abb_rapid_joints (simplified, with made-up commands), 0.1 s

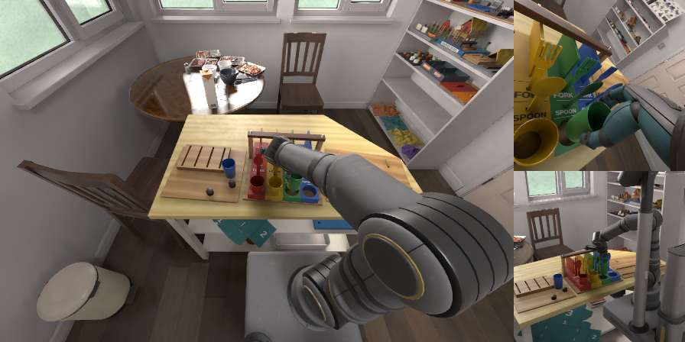R joints -27 -6 -6 128 -45 56 101, 400 24 137, 0 0 -100, 58 -81 0, 47, tips 13 10 105, 18 69 105, 3 70 105. Torso joints 478. Base. Head 0 52. Camera 15 159 644, 62 0 -78, 0 -100 0
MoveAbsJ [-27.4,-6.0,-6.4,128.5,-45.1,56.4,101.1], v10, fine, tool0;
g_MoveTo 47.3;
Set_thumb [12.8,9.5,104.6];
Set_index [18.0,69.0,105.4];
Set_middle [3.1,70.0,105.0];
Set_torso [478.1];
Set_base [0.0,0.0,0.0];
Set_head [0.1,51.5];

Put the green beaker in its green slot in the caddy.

MoveAbsJ [-27.2,-5.1,-6.4,129.5,-45.6,54.6,102.6], v40, fine, tool0;
g_MoveTo 32.8;
Set_thumb [12.9,19.8,103.5];
Set_index [17.1,61.6,104.5];
Set_middle [4.0,66.3,104.3];
